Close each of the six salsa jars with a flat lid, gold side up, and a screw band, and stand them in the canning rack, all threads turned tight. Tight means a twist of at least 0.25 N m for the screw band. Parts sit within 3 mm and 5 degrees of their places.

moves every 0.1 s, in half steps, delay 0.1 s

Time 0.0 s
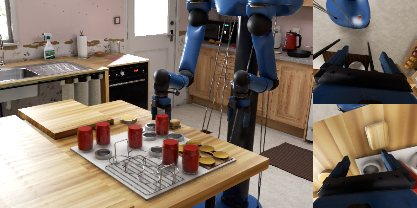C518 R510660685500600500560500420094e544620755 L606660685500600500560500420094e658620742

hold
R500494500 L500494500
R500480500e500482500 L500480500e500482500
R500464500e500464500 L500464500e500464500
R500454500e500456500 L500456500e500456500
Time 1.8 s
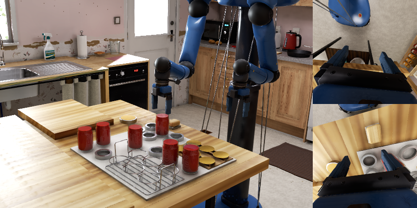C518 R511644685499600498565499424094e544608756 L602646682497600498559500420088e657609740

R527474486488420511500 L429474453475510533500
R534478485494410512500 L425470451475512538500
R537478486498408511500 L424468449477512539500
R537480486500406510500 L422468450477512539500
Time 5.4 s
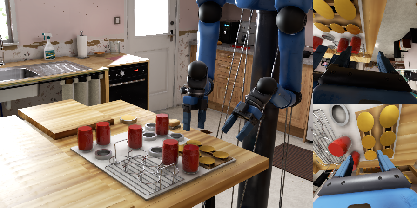C518 R541633594497599486576512564072e559609673 L574631575441573467549500413076e655614655

hold
hold
hold
hold
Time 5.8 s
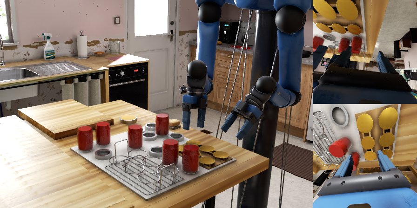C518 R541632595497599486576512564072e559609674 L574631575441573467549500413076e655614655

hold
hold
R501504502
R502512499
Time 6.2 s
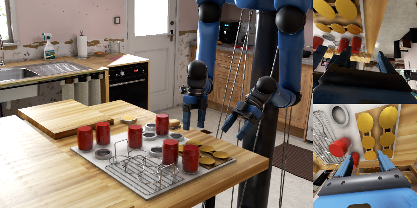C518 R541632595497599486576512564072e559609674 L574630575441573467549500413076e655614655

R503530498506500498500
R503548498513500498500
R504558499518500497500
R506560501516500495500
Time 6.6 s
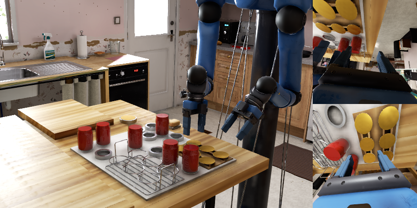C518 R542639594498600491576508565072e559609673 L574631575441573467549500413076e655614655

R504548502510500497500
R501534502504500499500
R501518502
R500508500
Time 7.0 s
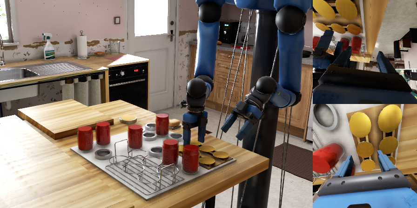C518 R543650595500600500576500565072e559608671 L574631575441573467549500413076e655614655

hold
hold
hold
hold
R500508503
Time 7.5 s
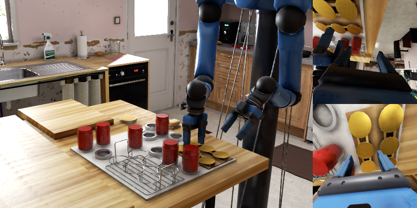C518 R542651595500600499576501565072e559608672 L574631575441573467549500413076e655614655

R498516504
R497522502
R500524500
R501526502
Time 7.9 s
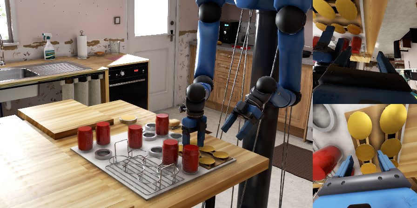C518 R542655595500600499576500565072e559608672 L574631575441573467549500413076e655614655

R500526500
R500522500
R500514500
R501508502
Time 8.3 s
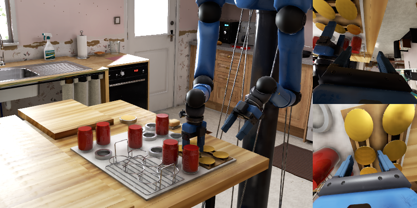C518 R542660595500600499576500565072e559609673 L574631575441573467549500413076e655614655

R500504500502500499488
R500502500
hold
hold
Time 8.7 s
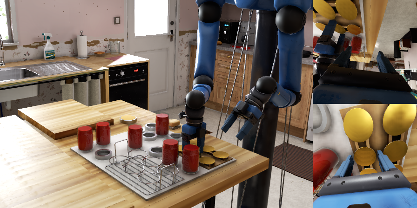C518 R542661595500600500576499565072e559608673 L574631575441573467549500413076e655614655

hold
hold
hold
R500494500
R500484500498496501500
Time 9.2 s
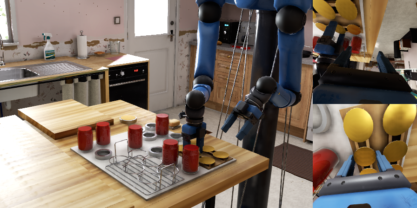C518 R542661595500600500576500565063e559608673 L574631575441573467549500413076e655614655

R500464497498480501500
R500448497498462501500
R501436494497438502500
R503432490497416502500
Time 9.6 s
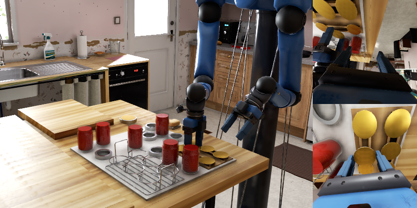C518 R542652594500600498560502580063e559608672 L574631575441573467549500413076e655614655

R504432482497408502500
R507436472498408504500
R509446461498410504500
R510458453500414503500
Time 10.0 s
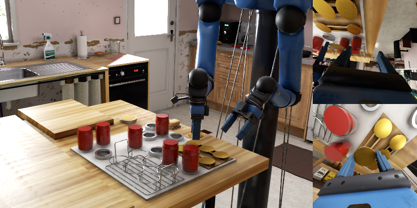C518 R543637590499600495495505600063e558605668 L574630575441573467549500413076e655614655

R511474450501422504500
R512488452500436503500
R511498457503458500500
R510502466507478500500
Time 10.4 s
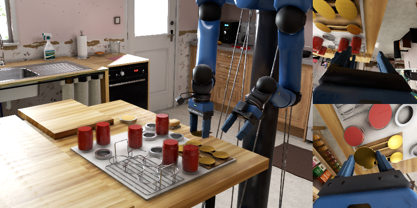C518 R546633579500600496444503583063e558599658 L574631575441573467549500413076e655614655

R505502479
R503502490502500499500
hold
R500498500500500500500
